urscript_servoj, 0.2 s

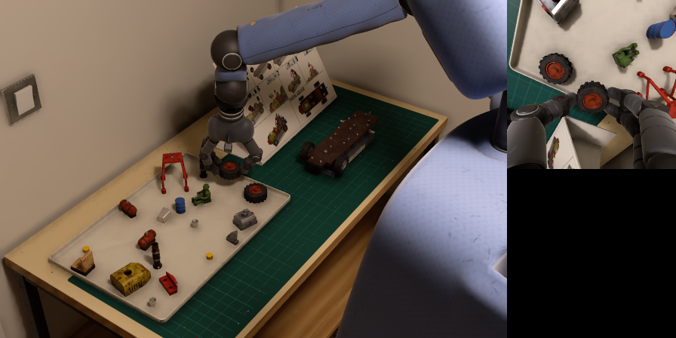R joints 95 30 -114 86 -68 -6 101, 904 -219 69, 18 -9 -98, 71 70 6, 48, tips 0 -35 176, 15 35 178, -15 35 177. Torso joints 789. Base. Camera -300 648 1151, 63 -50 -59, -62 -78 -1
servoj([1.6578, 0.5266, -1.9841, 1.4929, -1.1820, -0.1031, 1.7653])
rq_move(175)
set_thumb([0.000, -0.035, 0.176])
set_index([0.015, 0.035, 0.178])
set_middle([-0.015, 0.035, 0.177])
set_torso([0.789])
set_base([0.000, 0.000, 0.0000])

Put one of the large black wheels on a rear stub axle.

servoj([1.6930, 0.6613, -1.9616, 1.5992, -1.1089, -0.0869, 1.8468])
rq_move(199)
set_thumb([0.000, -0.012, 0.169])
set_index([0.015, 0.016, 0.173])
set_middle([-0.015, 0.017, 0.173])
set_torso([0.782])
set_base([0.000, 0.000, 0.0006])
